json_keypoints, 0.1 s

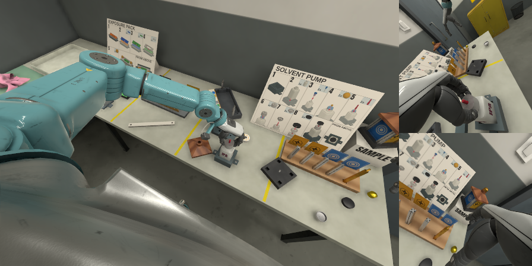R 553 -401 203, 0 0 -100, 98 -17 0, 96, tips 15 -12 123, 21 106 124, 4 106 125. L 463 100 127, 0 1 -100, -49 87 1, 30, tips 16 -23 124, 24 -68 125, 7 -68 125. Base. Camera 96 35 679, 51 29 -81, 49 -87 0
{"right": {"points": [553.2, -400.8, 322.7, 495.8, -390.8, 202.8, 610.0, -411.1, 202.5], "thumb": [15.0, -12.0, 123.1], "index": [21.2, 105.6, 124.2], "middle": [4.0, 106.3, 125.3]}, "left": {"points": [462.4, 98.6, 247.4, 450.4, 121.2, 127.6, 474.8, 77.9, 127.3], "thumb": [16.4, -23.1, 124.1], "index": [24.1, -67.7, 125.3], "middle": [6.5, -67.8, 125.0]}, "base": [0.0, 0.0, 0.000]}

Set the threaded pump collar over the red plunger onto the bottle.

{"right": {"points": [553.3, -400.7, 322.8, 495.9, -390.7, 202.9, 610.1, -410.9, 202.7]}, "left": {"points": [463.6, 99.5, 246.4, 459.5, 117.0, 126.5, 468.3, 83.4, 126.3], "thumb": [17.3, -44.1, 118.6], "index": [22.2, -56.5, 122.3], "middle": [6.4, -58.7, 122.3]}}
